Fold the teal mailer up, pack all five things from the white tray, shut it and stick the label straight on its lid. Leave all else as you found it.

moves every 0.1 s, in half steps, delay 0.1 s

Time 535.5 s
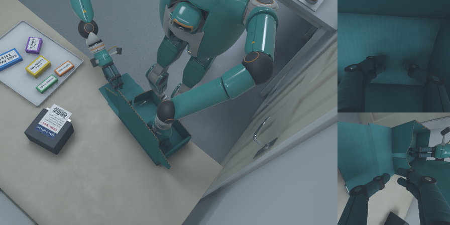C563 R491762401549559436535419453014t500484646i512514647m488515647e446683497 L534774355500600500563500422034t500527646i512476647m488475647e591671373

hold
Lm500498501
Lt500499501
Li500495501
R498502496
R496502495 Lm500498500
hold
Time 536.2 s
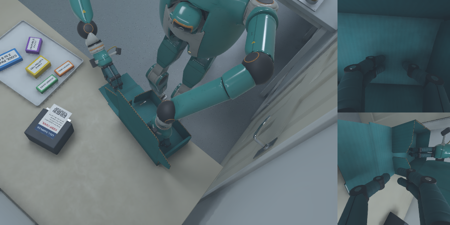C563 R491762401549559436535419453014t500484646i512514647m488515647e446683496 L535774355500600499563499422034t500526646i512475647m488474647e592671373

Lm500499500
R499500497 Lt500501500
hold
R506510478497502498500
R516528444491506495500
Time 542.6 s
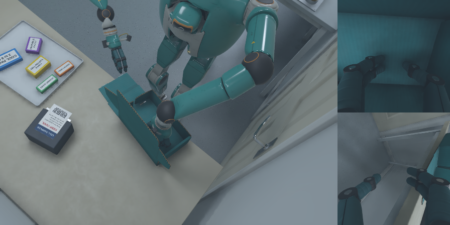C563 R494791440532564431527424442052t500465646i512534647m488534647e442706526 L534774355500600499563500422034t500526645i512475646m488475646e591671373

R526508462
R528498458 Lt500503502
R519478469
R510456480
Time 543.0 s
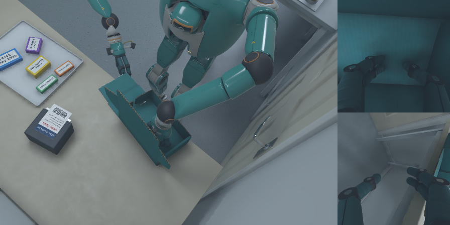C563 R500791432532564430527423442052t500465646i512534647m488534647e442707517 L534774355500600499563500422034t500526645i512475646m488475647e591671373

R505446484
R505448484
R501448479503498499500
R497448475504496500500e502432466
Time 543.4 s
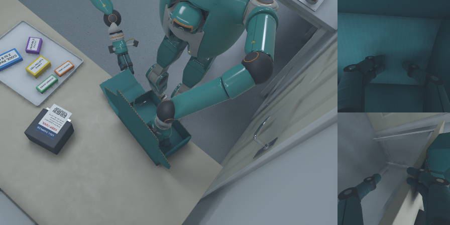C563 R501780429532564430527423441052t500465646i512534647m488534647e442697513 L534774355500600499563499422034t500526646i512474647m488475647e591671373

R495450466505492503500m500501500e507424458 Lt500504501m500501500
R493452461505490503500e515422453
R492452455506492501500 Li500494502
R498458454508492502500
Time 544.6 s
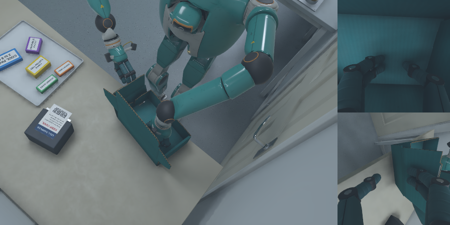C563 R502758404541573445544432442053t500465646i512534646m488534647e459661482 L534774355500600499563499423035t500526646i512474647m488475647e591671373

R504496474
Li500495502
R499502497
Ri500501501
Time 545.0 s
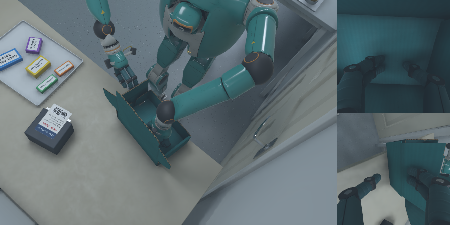C563 R503757400542574448547433442053t500465646i512535646m488534647e462659479 L534774355500600500563500423035t500527645i512475646m488475646e591671373

Lt500499500i500500501m500502500
R502502489498504503500 Lt500495499i500504499m500504499
R507502474491512511500 Lt500492498i500506498m500507498
R512502465485518517500 Li500506499
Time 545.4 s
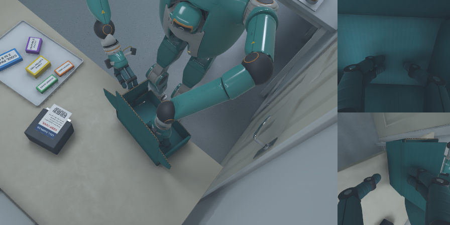C563 R503757398539574446547433443053t500465646i512535647m488534647e462660478 L534774355499600500563500423034t500527645i512475646m488477646e591671373

R515506464483524520500 Lm500503499
R514512466481528524500 Lm500501500
R512518465480530525500 L503516502t500498501i500501501m500499501
R512524465480530525500i500506501 Lt500500501i500499501m500497501
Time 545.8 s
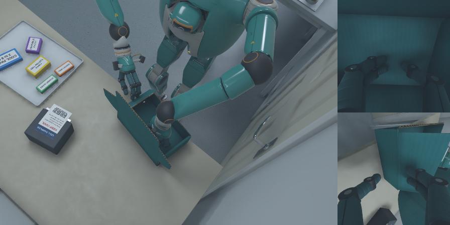C563 R505758391516570431548433443051t500465646i512531646m488534647e464666472 L534774355500600499563500422024t500522643i512480645m488481645e591671373

R511530467482528526500e540542435 Lt500501501i500498501
R507526476487522520500i500503501e541530445 Lt500502501i500497501m500496501
R503514488e524514472 Lt500503501
Ri500499500e507502493 Lt500504502
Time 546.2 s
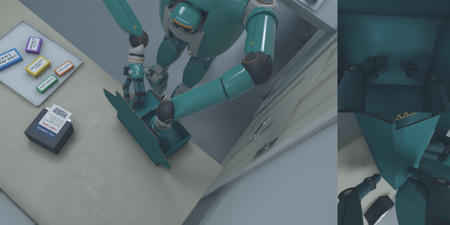C563 R507762385493562422548434443055t500465646i512538647m488534647e470672463 L534774355499600499563500422024t500521643i512479645m488480645e591671373

Ri500497500 Li500497502m500496502
Ri500496500
R501502498502500501500i500494500
R501504494504502505500t500505500i500500499m500495500
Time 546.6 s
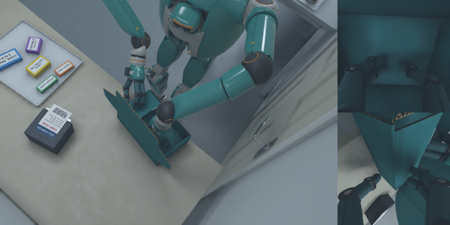C563 R507762385492562422548434443055t500465646i512539647m488534647e470672463 L534774355499600499563500422024t500521644i512479645m488480645e591671373

R506504483509504515500 Lt500505501m500495501
R508506475517506527500t500505500m500495500
R511512478526506534500t500506500m500495500
R510518487534506537500t500503500m500495500
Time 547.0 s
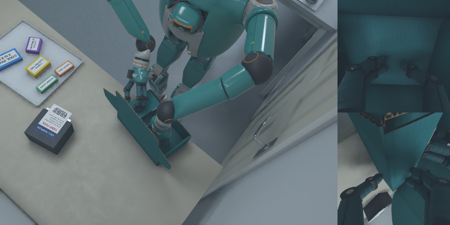C563 R508763382481567428555447435049t500469646i512541646m488530647e485666454 L534774355499600499563500422025t500522644i512480645m488480645e591671373

R508520491535504538500t500501500m500495500 Lt500504502
R508522491534502537500m500495500
R507524493531502533500t500503499i500498500m500499499
R505524496529502529500t500514496i500491499m500493498e573522477
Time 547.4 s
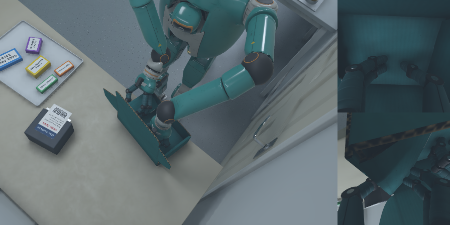C563 R508766381459574447563481425047t500469646i512540646m488526647e506664446 L534774355499600499563500422025t500521644i512480645m488478645e591671373

R500522500524502526500t500523493i500484498m500487496
R500518500520500521500t500526491i500482497m500483495
R502514501514500516500t500522492i500486498
R505512499508498510500t500522492i500489499m500485496
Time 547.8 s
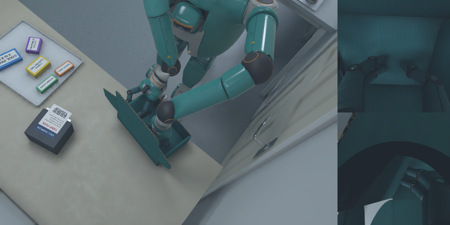C563 R507770382444572460563506423026t500479644i512527644m488517644e515669444 L534774355500600499563500422025t500522644i512480645m488478645e591671373

R508510498504498505500t500521492m500487496
R508508498497498501500m500488497
R505508499495498497500t500521492i500495499
R504508500491498495500m500487496e484502500
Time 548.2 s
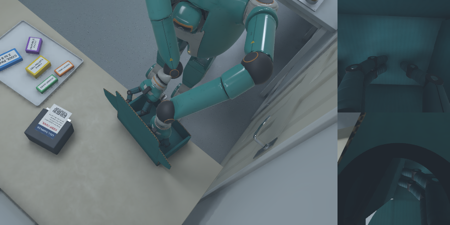C563 R507770383441570459564509423020t500482643i512523645m488515644e516669443 L534774355500600499563500422025t500522644i512480645m488478645e591671373

R503508502491500495500t500520492e476504502
R502506504493500493500t500519492i500494498m500486495e476504502
R501506503493500493500m500485494
R502506504493500493500t500520492i500491498m500481493
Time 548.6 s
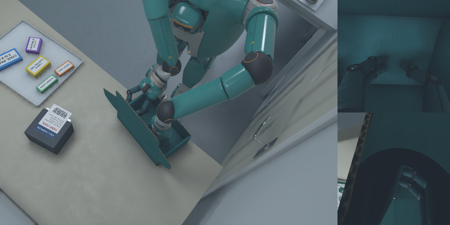C563 R506770383443569455564503423018t500484643i512523645m488516645e512669444 L534774355500600499563500422026t500522644i512480645m488478645e591671373

R502506504493500496500
R501506503495500497500
R502506501t500518492i500490497m500479491
hold
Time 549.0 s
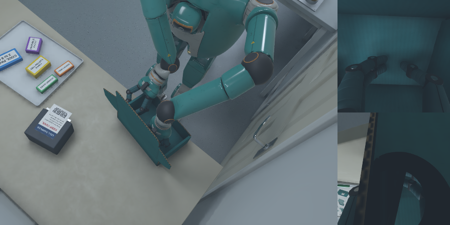C563 R506770384444568452564498423017t500486644i512523645m488517646e511668444 L534774355500600499563500422026t500521644i512480645m488478645e591671373

hold
hold
R508506495503500499500t500513495i500493498m500483494
R512506491507500500500t500505498i500498499m500494498
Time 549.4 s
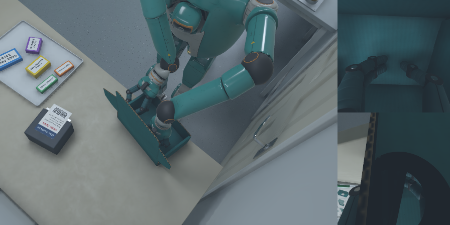C563 R506770384444568452564499423017t500486644i512523645m488517646e511668444 L534774355500600499563500422026t500521644i512480645m488478645e591671373

R516508489511500502500t500500499i500501500m500501500
R518510490515500502500t500500499i500503500m500504500
R517510492515500502500t500501499i500504501
R511508493511500502500
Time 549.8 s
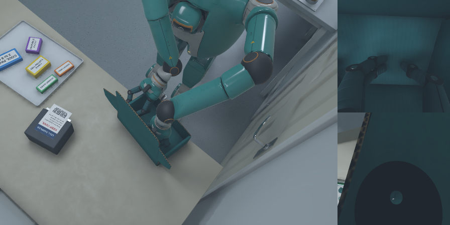C563 R508770383442570459564507423026t500478645i512524645m488518646e514671443 L534774355500600499563500422026t500522644i512480645m488478645e591671373

Rm500502500
R507506497t500508498
Rt500509497
Rt500511496
Rt500503499i500502501m500497501
Rt500501500
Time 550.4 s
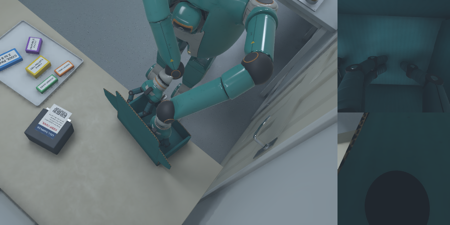C563 R508771383441571461563511423030t500477645i512527646m488520646e514671443 L534774355500600499563500422026t500522644i512480645m488478645e591671373

R504504498m500496501
Rt500501500m500494500
R499502502499500497500t500510497i500493499m500494498
R498502503496500495500t500519493i500487497m500488495
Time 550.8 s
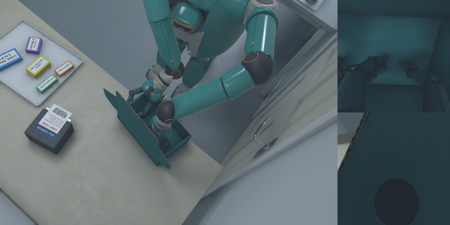C563 R509771383442571461564510424032t500474646i512528647m488517647e514671443 L534774355499600499563500422026t500521644i512480645m488478645e591671373

R496502502491500495500t500523491i500484496m500486494
R499500502488500493500t500522491i500487496m500486494
R501498503486500489500t500521491m500486494e491484506
R498498503484500488500t500522490i500488496m500483493
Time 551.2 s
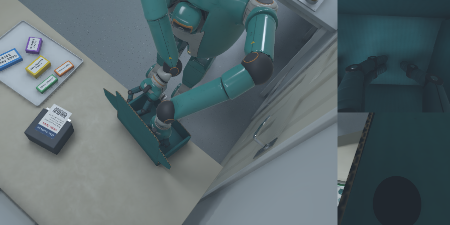C563 R508771384445571456564502423019t500481644i512520645m488514646e511669444 L534774355500600499563500422026t500521644i512480645m488478645e591671373

R498498503483500490500m500482493
R498498503485500491500t500521491m500481492
R497498505486500489500m500480492
R495498504486500489500
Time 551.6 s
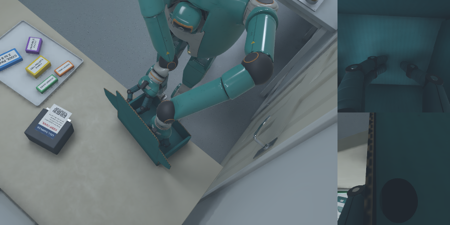C563 R507770385451569447564488424015t500484644i512518645m488515646e507667445 L534774355500600499563500422026t500521644i512480645m488478645e591671373

R496496502489502491500m500478491
R497496501493502496500
Rt500518492i500493498m500477490
hold
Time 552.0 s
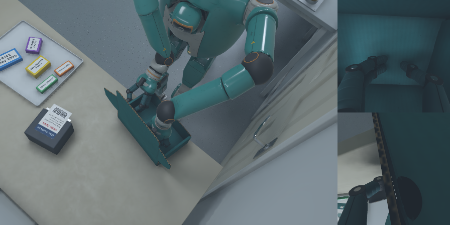C563 R507770385454568443563480425010t500486643i512513643m488513646e504667446 L534774355500600499563500422026t500521644i512480645m488478645e591671373

hold
hold
Rt500518492i500496500m500478490
hold
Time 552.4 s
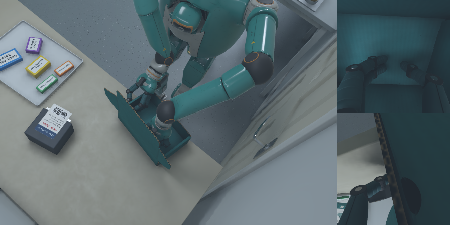C563 R507770385454568443563480425006t500488643i512510643m488511646e504667446 L534774355499600499563500422026t500521644i512480645m488478645e592671373

R501500498502500501500
R502500497507500507500t500519491i500493497m500479490
R502500497510502511500 L504514500
R502500497512502512500e532498494 L504502500
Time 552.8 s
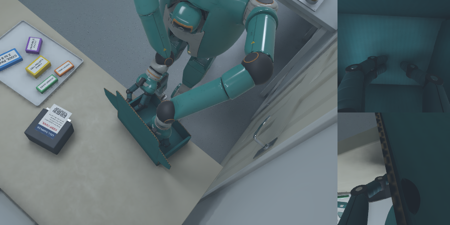C563 R507770385451568445564485424004t500488644i512509643m488510646e507667445 L534774355500600499563500422026t500522644i512480645m488478645e591671373

R502500497513500510500 L504492500
R504502498513500510500 L502480501
R499504502509500508500i500492496 L496476502t500502500i500498500
R489504507504498505500 L489488507500496500500
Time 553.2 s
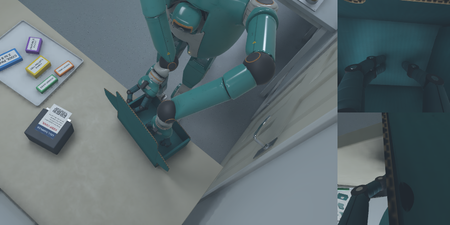C563 R507770384446568451564497424004t500488644i512510643m488509646e512667444 L534771355500600500563500422032t500525645i512476647m488475646e593668373

R471504508502496501500 L480500514500492500500t500501500
R457504509500492500500e449498511 L470502519501490498500i500499500
R445502513500488500500e421504518 L459502524501488498500
R437502515500484500500e403508528 L452502529500486500500
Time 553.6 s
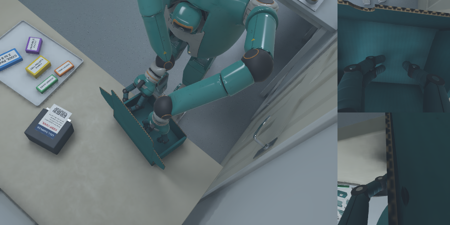C563 R500770386447568449568498427004t500488644i512510643m488509646e501667447 L529770358500600500568500426034t500526645i512475646m488475646e587669375

R433502518500484500500e398512536 L448502532502484501500
R431502517500484500500i500490496e397516545 L447500533502484501500
R435504514500484500500e408516547 L451504534500486500500
R438502514500484500500e419516549 L451502531500486500500
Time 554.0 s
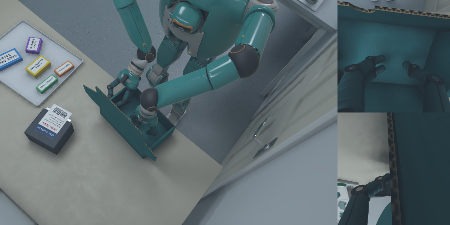C563 R485770389454568443576498436004t500488644i512510643m488509646e480670456 L518770365500600500576500435034t500526645i512475646m488475646e577670379

R445502513502488501500e432516545 L458502526500486500500
R457500509500490500500 L467500520500490500500
R474500505500492500500 L477500514500494500500
R484502504e482506515 L488502509500496500500
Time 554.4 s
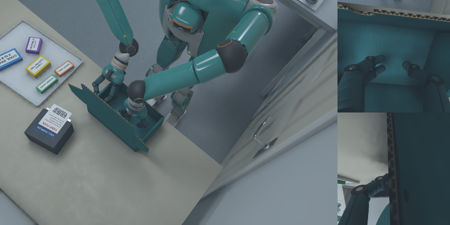C563 R475770391460569439582498443004t500488644i512510643m488509646e469671464 L509770370500600500581500442034t500526645i512475646m488475646e571671383

R490502501t500518492i500489495m500481491e486508512 L495502504
hold
hold
R502502501500498500500
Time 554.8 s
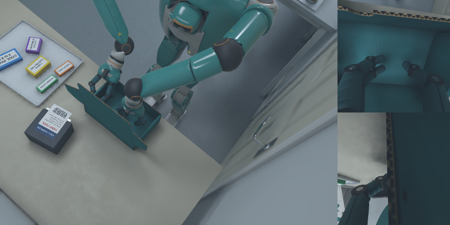C563 R473770391460568439582498444004t500488644i512510643m488509646e467673465 L508770371500600499582500443034t500526645i512475647m488475646e570672383

hold
hold
hold
hold
R501500503
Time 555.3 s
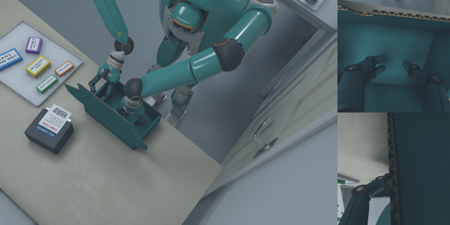C563 R473770392460568439583498444004t500488645i512510643m488509646e467673465 L508770371500600500582500443034t500526645i512475646m488475646e570672383

hold
hold
hold
R500500500499502502500 L497506493500502500500
R500500500498502503500 L494512487500504500500
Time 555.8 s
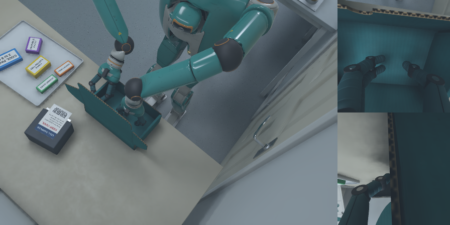C563 R473770392460568439583498444004t500488645i512510643m488509646e467673465 L508770371500600500582500442034t500526645i512475646m488475646e570672383

R502502501495504504500 L494514487500506500500
R502502501495504504500 L495512490
R503502499495504504500 L496512495500502500500
R503500499494504506500 L498514499
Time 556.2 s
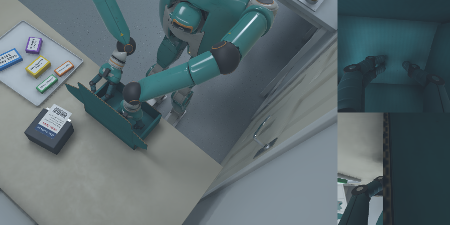C563 R473770392456565438581499442004t500488645i512510643m488509646e468674464 L507773368500600500580500440034t500526645i512475646m488475646e569676383

R500502500497504505500 L498512499
R500502500498504503500 L500516500
R501502498498502503500
R501506498498500503500
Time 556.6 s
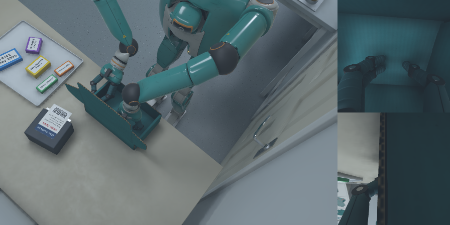C563 R474770392453563438580500440004t500488645i512509643m488509646e469676463 L506774368500600499580500440034t500527645i512475646m488476646e568677383

R500508500496500502500 Lm500499501
R500512500 Li500499501
R498514499 Lt500499501
R500514500497502505500 Lm500498501
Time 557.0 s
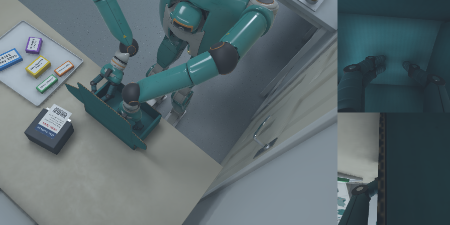C563 R474771392454563438580499440004t500488645i512509643m488509646e468676463 L506774368500600499580499440034t500527645i512475646m488476646e568677383

hold
Rt500520489i500492497m500482491
hold
hold
